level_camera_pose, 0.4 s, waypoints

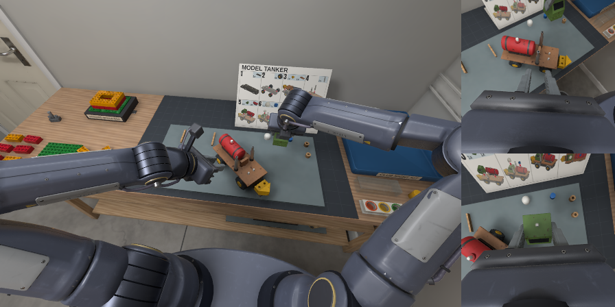R 184 515 491, 10 89 45, 98 0 -22, 49. L -42 477 332, 51 71 49, 69 0 -72, 27. Base. Camera 1501, 0 79 61, 100 0 0
R546629373510589545598500478049 L490619333551571549569500428027 B500500500

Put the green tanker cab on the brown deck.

R534630349485589543594500533039 L490619333551571549570500428027
